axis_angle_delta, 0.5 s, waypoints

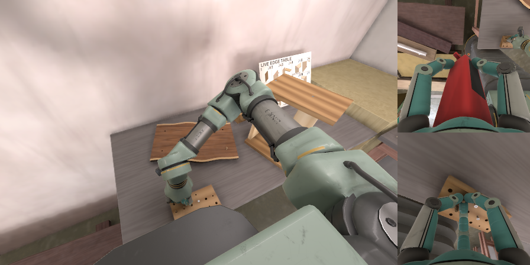R 339 -68 912, 0 0 -100, 1 -100 0, 4, tips 0 -10 146, 8 5 146, -8 5 146. L 377 289 1362, 2 1 -100, 51 -86 0, 39, tips 0 24 145, 19 -17 146, -31 -9 146. Base. Head -24 47. Camera 99 -31 1533, 62 -28 -73, -41 -91 0

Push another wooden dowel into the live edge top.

right position: 0.3 -0.3 2.6; rotation: -0.02 0.06 -1.00 1.0; gripper: 0.0; thumb: 0.0 0.6 -0.3; index: -0.7 -0.4 -0.5; middle: 0.7 -0.4 -0.5
left position: 0.0 0.0 0.1; gripper: 2.4; thumb: 0.0 -3.2 -2.0; index: -3.9 2.4 -3.2; middle: 4.6 2.2 -3.2
base: 0.0 0.0 0.0
head: 0.2 0.0
